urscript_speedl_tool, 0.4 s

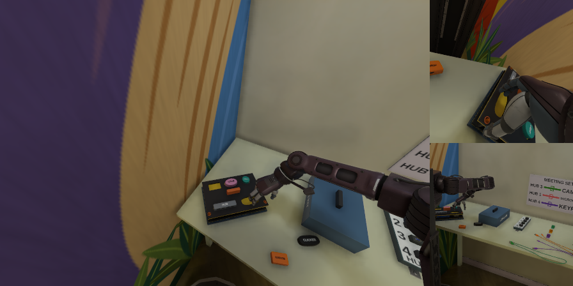R 184 525 278, -1 100 0, -98 -1 -21, 69, tips 13 -2 104, 20 80 105, 5 80 105, -8 33 56, -18 33 50. Base. Camera 1392, 0 65 76, 100 0 0

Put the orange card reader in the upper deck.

speedl(in_tool([0.023, 0.000, -0.001, 0.02, 0.01, -0.20]), a=5)
rq_move(77)
set_thumb([0.000, 0.015, 0.000])
set_index([0.000, -0.025, 0.000])
set_middle([0.000, -0.013, 0.000])
set_ring([0.000, 0.000, 0.000])
set_little([0.000, 0.000, 0.000])
set_base([0.000, 0.000, 0.000])
